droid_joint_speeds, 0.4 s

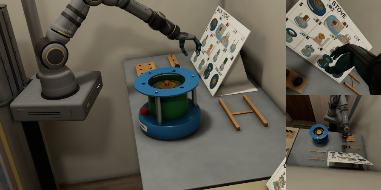R joints -37 38 0 90 -72 18 90, 556 318 141, 18 8 -98, 96 18 19, 34, tips 13 16 104, 20 63 105, 5 63 105. Torso joints 567. Base. Camera 616 -1187 734, -17 87 -46, 98 14 -10

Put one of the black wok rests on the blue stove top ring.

[-0.19, 0.25, 0.02, -0.20, 0.60, 0.42, -0.19, 0.58, 0.000, 0.000, 0.000, 0.000, 0.000, 0.000, 0.000, 0.000, 0.000, -0.003, 0.000, 0.000, 0.000]
